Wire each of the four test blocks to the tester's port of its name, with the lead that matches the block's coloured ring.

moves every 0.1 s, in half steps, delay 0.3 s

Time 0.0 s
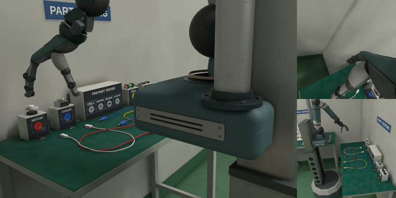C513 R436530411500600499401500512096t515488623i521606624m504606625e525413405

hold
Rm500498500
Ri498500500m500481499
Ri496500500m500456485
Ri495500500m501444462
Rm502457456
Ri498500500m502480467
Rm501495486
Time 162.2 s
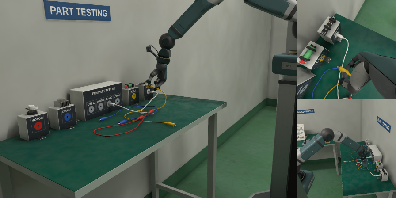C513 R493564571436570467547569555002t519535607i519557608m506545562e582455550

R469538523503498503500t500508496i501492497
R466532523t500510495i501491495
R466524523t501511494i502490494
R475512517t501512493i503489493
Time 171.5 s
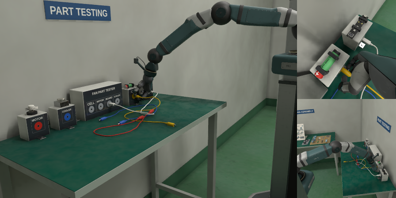C513 R476577583436568463532567567012t517528607i517567608m506543573e575479555

R501500499500500500500
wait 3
R516482507500502500500
R535462512
R558438507504498504500
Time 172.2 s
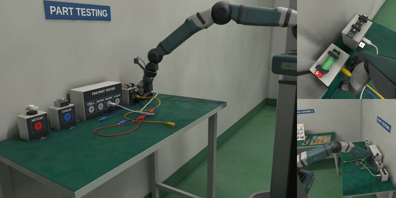C513 R476577582436568463532567567012t517528607i517567608m506543574e575478555

R572424498509488508500
R574424502521474515500
R568434511534462522500
R562442514541458524500
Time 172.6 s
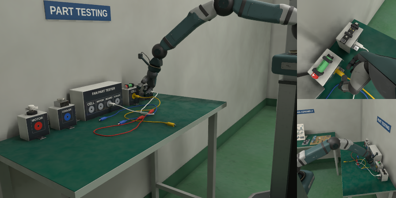C513 R485567584435567464530566569012t517528607i517567608m506543574e582459555

R561446512545460522500
R561450512548464519500
R561454512550466518500
R554460508550470515500
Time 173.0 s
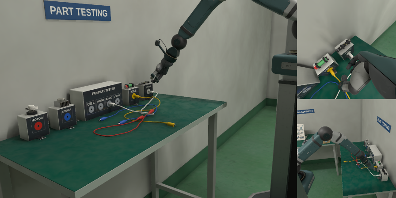C513 R500552586434566463498548588012t517528607i517567608m506543574e595441554

R547468507544476512500
R537476505535484510500
R525482503526488505500
R513490501514494503500
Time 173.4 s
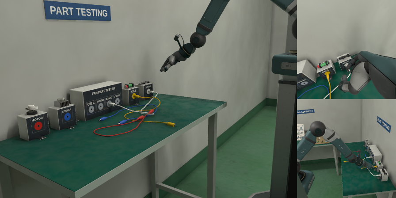C513 R513543589434570472472511595012t517528607i517567608m506543574e604433554

hold
hold
R499502499
hold
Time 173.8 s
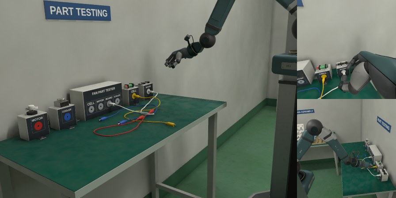C513 R517539590433571479465494593012t517528607i517567608m506543574e606431554

hold
R499502499
hold
R500500500
hold
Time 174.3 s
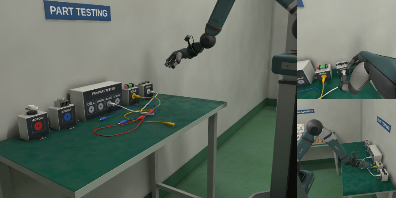C513 R517540590433571479465494593012t517528607i517567608m506543574e605431554

hold
B503500501
B510500506
B521500512
B533501519
B543501525
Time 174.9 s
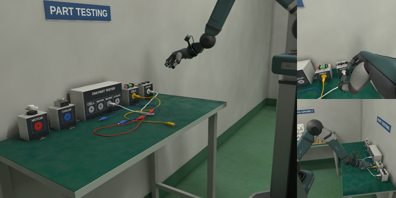C513 R517540589433571479465494593012t517528607i517567608m506543574e604431552

B551501528
R499500499 B558502531
B562502535
B565502536
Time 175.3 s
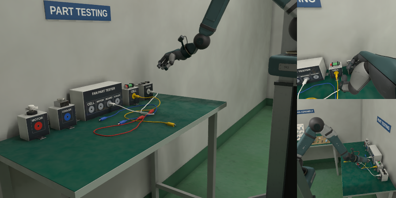C513 R503540569434571475459494591012t517528607i517567608m506543574e591431535

R501500499 B565502536
B564502536
B560502533
B555502530
